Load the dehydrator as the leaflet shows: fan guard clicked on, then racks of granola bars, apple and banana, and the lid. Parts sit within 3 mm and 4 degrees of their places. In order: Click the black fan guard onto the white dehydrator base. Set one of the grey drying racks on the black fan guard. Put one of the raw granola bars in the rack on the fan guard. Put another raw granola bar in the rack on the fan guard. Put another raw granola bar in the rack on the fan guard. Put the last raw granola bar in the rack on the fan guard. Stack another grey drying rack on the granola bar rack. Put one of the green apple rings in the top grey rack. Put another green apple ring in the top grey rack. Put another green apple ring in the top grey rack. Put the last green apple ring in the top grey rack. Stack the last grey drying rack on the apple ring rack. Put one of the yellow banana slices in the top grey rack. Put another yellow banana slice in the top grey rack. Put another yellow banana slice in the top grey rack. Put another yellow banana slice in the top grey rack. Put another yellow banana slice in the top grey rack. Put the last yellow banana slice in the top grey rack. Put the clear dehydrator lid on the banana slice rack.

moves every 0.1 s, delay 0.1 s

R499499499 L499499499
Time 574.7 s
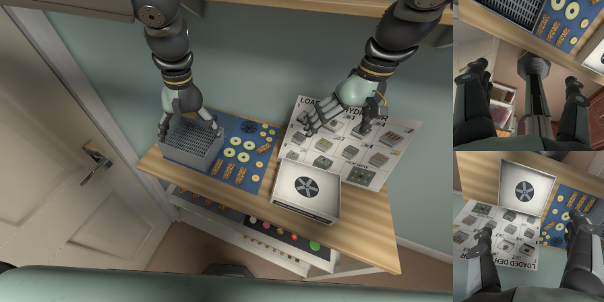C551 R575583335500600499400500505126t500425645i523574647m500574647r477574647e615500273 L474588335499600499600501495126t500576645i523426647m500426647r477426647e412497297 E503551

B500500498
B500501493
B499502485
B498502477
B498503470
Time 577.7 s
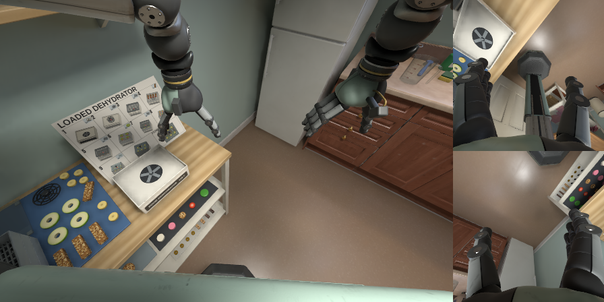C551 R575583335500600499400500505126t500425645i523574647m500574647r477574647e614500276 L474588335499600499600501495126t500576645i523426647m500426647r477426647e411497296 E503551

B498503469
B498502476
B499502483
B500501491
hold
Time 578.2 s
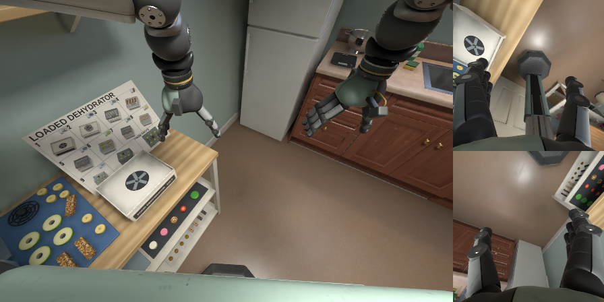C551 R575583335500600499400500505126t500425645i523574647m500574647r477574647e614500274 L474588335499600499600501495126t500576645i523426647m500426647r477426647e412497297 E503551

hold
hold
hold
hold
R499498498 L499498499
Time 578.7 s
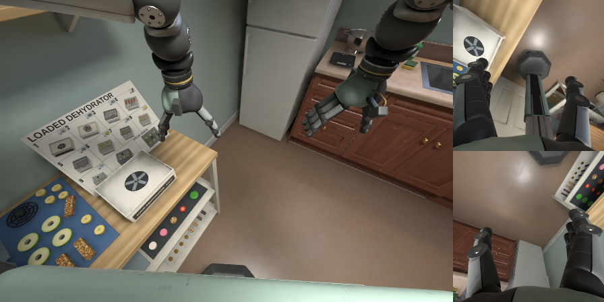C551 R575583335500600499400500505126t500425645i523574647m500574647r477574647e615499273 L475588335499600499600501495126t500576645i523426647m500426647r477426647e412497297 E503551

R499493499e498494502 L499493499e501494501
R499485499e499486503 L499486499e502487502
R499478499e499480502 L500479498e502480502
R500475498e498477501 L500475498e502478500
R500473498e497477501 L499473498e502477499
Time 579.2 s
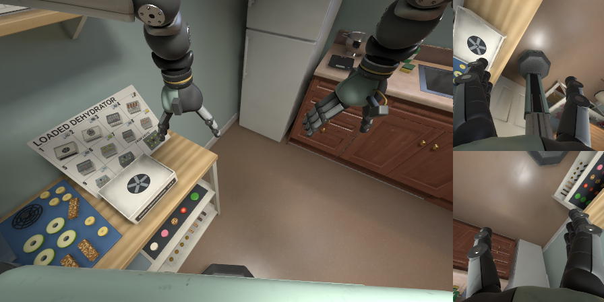C551 R575582335500600499400500505126t500425645i523574647m500574647r477574647e615501273 L475587334499600499600501495126t500576645i523426647m500426647r477426647e412499297 E503551

R499477499e498479502 L499477498e501480501
R499478500e498479503 L499478499e502480502
R499478499e498479502 L499479500e502480502
R499478499e498479502 L499479499e502480501
R499480499e499481502 L499480498e501481501
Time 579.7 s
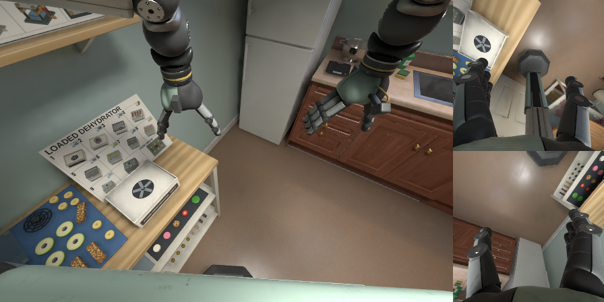C551 R575581335500600499400500505126t500425645i523574647m500574647r477574647e614500273 L475586335499600499600501495126t500576645i523426647m500426647r477426647e413498296 E503551

R499481498e499481503 L499480498e501481502
R500482498e500481503 L500482498e502482503
R500487499e500484504 L500487499e502485504
R499494499
L499499499
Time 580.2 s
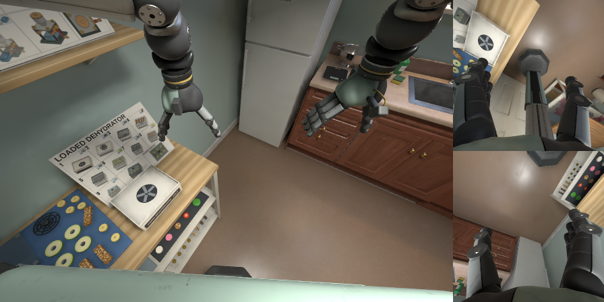C551 R575583336500600499400500505126t500425645i523574647m500574647r477574647e615500273 L475588335499600499600501495126t500576645i523426647m500426647r477426647e412498297 E503551

hold
hold
hold
E502500
E517500
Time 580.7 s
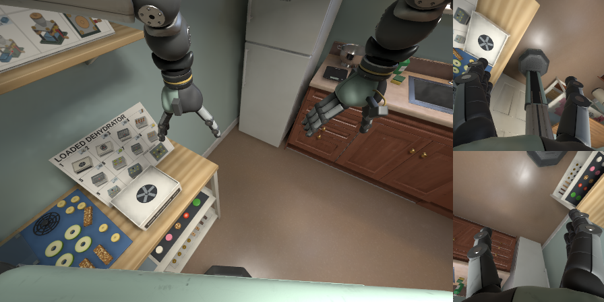C551 R575583335500600499400500505126t500425645i523574647m500574647r477574647e615499273 L475588335499600499600501495126t500576645i523426647m500426647r477426647e412497297 E503551

E545501
E578502
E608503
E628503
E635503
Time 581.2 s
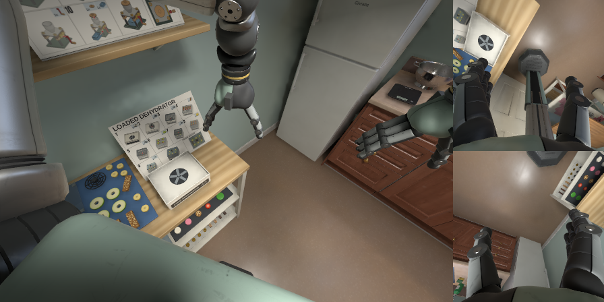C552 R606583304500600499408500539126t500425645i523574647m500574647r477574647e623499232 L512588338499600500592501461126t500576645i523426647m500426647r477426647e441497323 E523552

E625502
E601502
E568501
hold
hold
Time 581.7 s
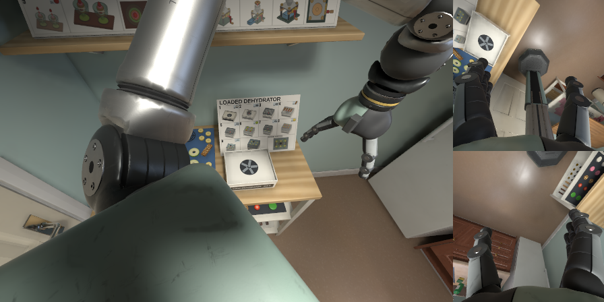C552 R630582235500600499444500583126t500425645i523574647m500574647r477574647e604499166 L569587315499600500556501417126t500576645i523426647m500426647r477426647e501497342 E556552

hold
hold
hold
hold
L496500501500499500500
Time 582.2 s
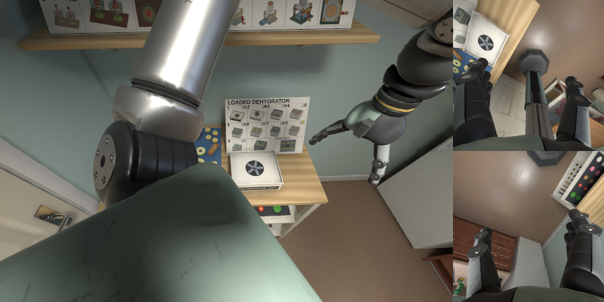C552 R630582231499600499447500585126t500425645i523574647m500574647r477574647e602499163 L571587313499600500554501416126t500576645i523426647m500426647r477426647e504497342 E558552

L487502505500495500500t500496500i500504500m500504500r500504500
L475506511500489500500t500493500i500508500m500508500r500508500
L464513517500482500500t500490500i500510500m500510500r500510500
L457520521500478500500t500489500i500510500m500510500r500510500
L457526522500477500500t500491500i500510500m500510500r500510500e466520525
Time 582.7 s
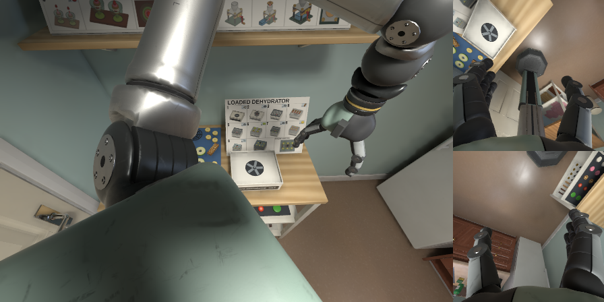C552 R630583231499600500447500585126t500425645i523574647m500574647r477574647e602499163 L559592318499600500570501429114t500567645i523436647m500436647r477436647e496500348 E558552

L460530521500478500500t500493500i500510500m500510500r500510500e469521522
L463534521500479500500t500494500i500511500m500511500r500511500e471524520
L466535520500480500500t500494500i500511500m500511500r500511500
L466537520500480500500t500493500i500511500m500511500r500511500
L467537520501481500500t500492499i500511500m500511500r500511500
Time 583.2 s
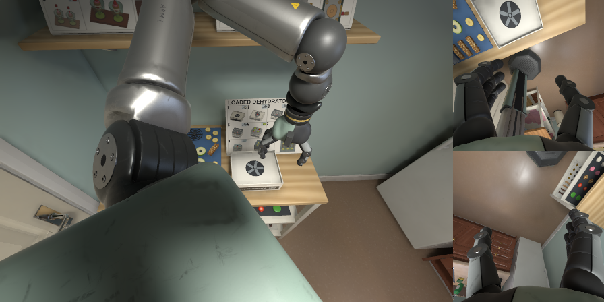C552 R630583231499600499447500585126t500425645i523574647m500574647r477574647e602499163 L539610329500600499593500463087t500557646i523452647m500452647r477452647e478513360 E558552

L468538520501482500500t500491499i500511500m500511500r500511500
L469538520500482500500t500491500i500512500m500512500r500512500
L469539520500481500500t500490500i500512500m500512500r500512500
L470539521501481500500t500490500i500511500m500511500r500511500e470537504
L471538522501481500500t500490500i500505500m500505500r500505500e468538501
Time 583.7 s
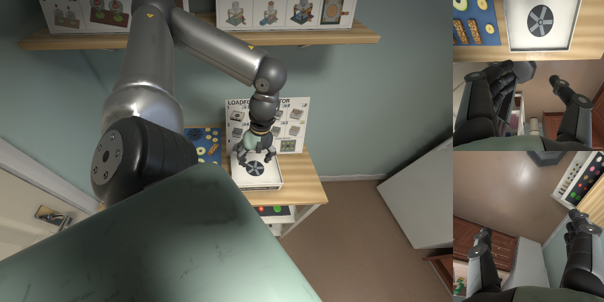C552 R630582231500600499447500585126t500425645i523574647m500574647r477574647e602499162 L522632341500600499600500498059t500545645i523469647m500469647r477469647e461532366 E558552

L471537522501481500500t500490500i500504500m500504500r500504500e468537497
L470536523501481500500t500489500e467535494
L470535524500480500500t500499500e469526492
L469534526500479500500t500496499i500503499m500503499r500503499e471517488
L469531528501478500500i500500499m500500499r500500499e474513489
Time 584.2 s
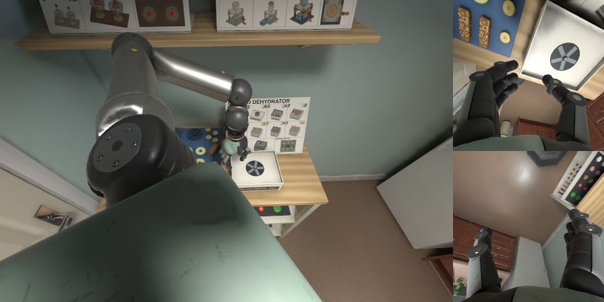C552 R630582231500600499447500585126t500425645i523574647m500574647r477574647e602499162 L506653354500600499594501535042t500534645i523474647m500474647r477474647e442552363 E558552

L467527530501477500500t500494500i500499500m500499500r500499500e476510489
L467522533501475500500e478506489
L465516536501474500500t500499500i500501500m500501500r500501500e481504490
L465510538501473500500t500495498i500503499m500503499r500503499e483502491
L466507538501473500500t500498500i500499500m500499500r500499500
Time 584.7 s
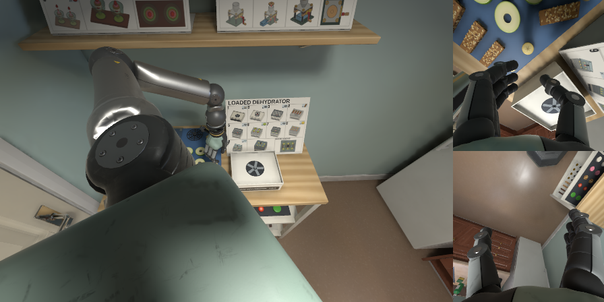C552 R630583231500600499447500585126t500425645i523574647m500574647r477574647e603499163 L488666373499600499567501574037t500529645i523475646m500475646r477475646e428557357 E558552

L467507540501473500500i500499500m500499500r500499500
L468507541501473500500
R500500498 L469507541501473500500
L471508541501474500500
L472508542500474500500
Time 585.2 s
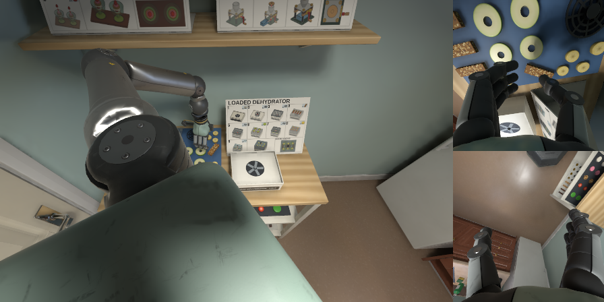C552 R630583231500600499447500585126t500425645i523574647m500574647r477574647e603499163 L470671396499600500521500598035t500527645i523474646m500474646r477474646e425557354 E558552

L473509543500474500500
L474510544501474500500
L476511539501476500500
L480511535501480500500
L485511527501486501500e529517509
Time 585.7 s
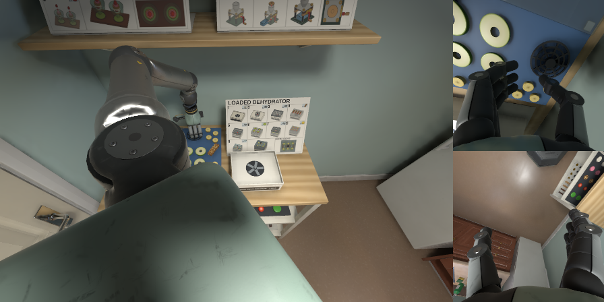C552 R630583231500600499447500585126t500425645i523574647m500574647r477574647e603499162 L455678419500600499473501596035t500527645i523474646m500474646r477474646e438558361 E558552

L491511517501491501500e522520505
L494507507
L498501502501499500500
hold
hold
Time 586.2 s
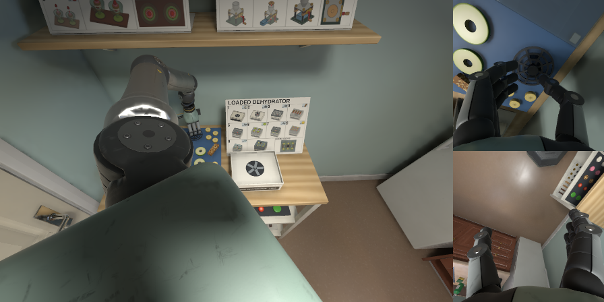C552 R630583231500600499447500585126t500425645i523574647m500574647r477574647e603499162 L452682426499600499462500592035t500527645i523474646m500474646r477474646e447565364 E558552

hold
L500499498
L499502501500506499500
L498506506500518499500
L499509507500524499500
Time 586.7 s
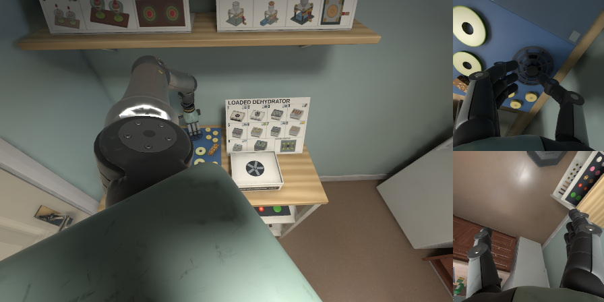C552 R630583231500600499447500585126t500425645i523574647m500574647r477574647e603499162 L452682427500600499465500594035t500527645i523474646m500474646r477474646e448565364 E558552

L500511503500523500500
L499512500500516500500
L499511498
L499507498501501500500t500497500i500503500m500503500r500503500
Lt500493500i500506500m500506500r500506500
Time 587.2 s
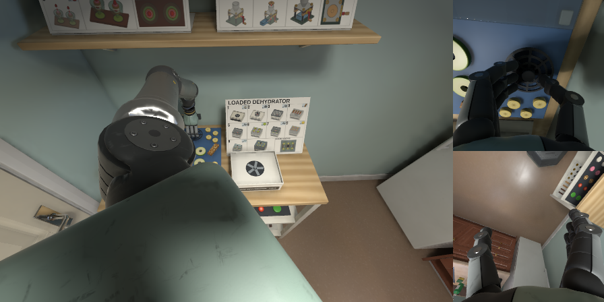C552 R630583231500600499447500585126t500425645i523574647m500574647r477574647e602499162 L451690429500600499497501600035t500527645i523474646m500474646r477474646e454572364 E558552

Lt500490500i500509500m500509500r500509500
Lt500498500i500500501m500500501r500500501
Lt500496499i500502500m500502500r500502500
L500499498t500495498i500502499m500502499r500502499
Lt500494498i500504499m500504499r500504499
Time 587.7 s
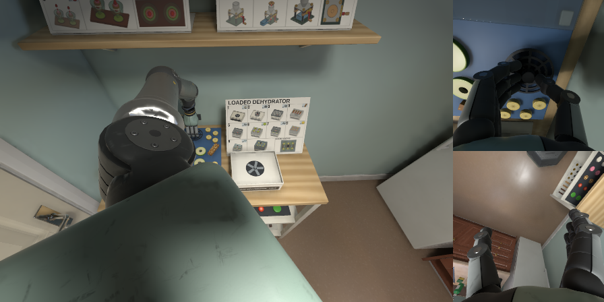C552 R630583231500600499447500585126t500425645i523574647m500574647r477574647e603499162 L451690429500600499497501600023t500520645i523480647m500480647r477480647e454572364 E558552

hold
hold
Lm500504499
L500498498
L500497497
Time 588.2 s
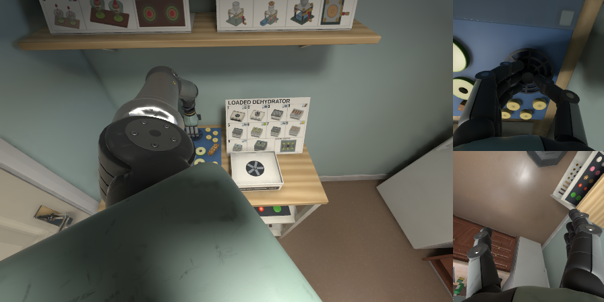C552 R630583231500600499447500585126t500425645i523574647m500574647r477574647e603499162 L451690429500600499497501600021t500518644i523483646m500480647r477483646e454572364 E558552

L500497497
hold
hold
L501490490500499500500
L503482479500497500500
